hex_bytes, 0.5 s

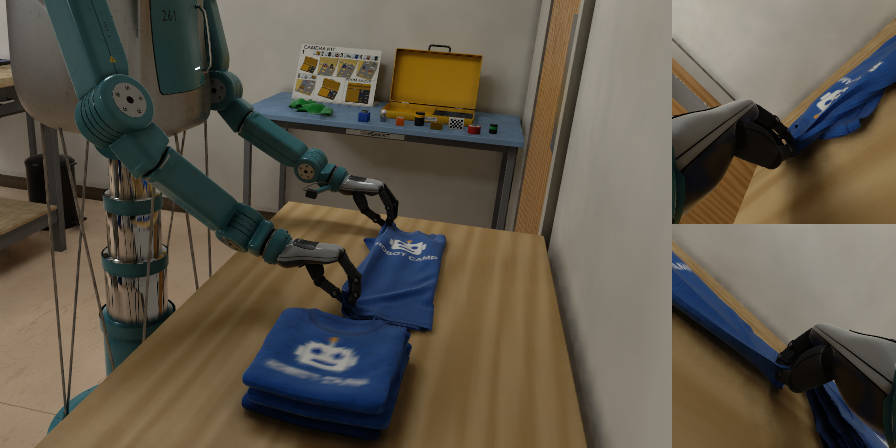R 50 505 1027, 52 84 -13, 82 -54 -19, 0, tips 13 45 122, 23 54 124, 5 58 125. L 149 506 1443, 51 85 -13, -83 53 19, 0, tips 17 -43 122, 23 -58 125, 4 -57 124. Base. Camera 535, 2 34 94, 100 -7 0

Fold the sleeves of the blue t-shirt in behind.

8037E47FD800800800FFF800800800800800800800800800801820801800800800FFF800800800800800800800800800800800800
